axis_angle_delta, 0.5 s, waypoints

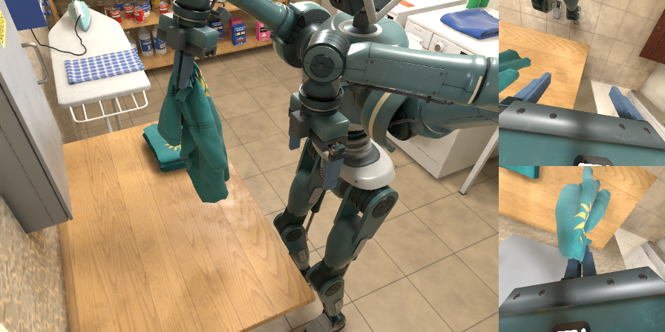R 474 -1 527, 27 0 -96, -54 83 -15, 5. L 319 267 461, 0 0 -100, 0 100 0, 110. Base. Camera 641 690 928, -31 -67 -68, -91 42 0

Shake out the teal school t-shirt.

right position: 0.0 0.0 0.5; rotation: -0.54 -0.14 -0.83 0.1; gripper: 0.0
left position: 0.0 0.0 0.0
base: 0.0 0.0 0.0
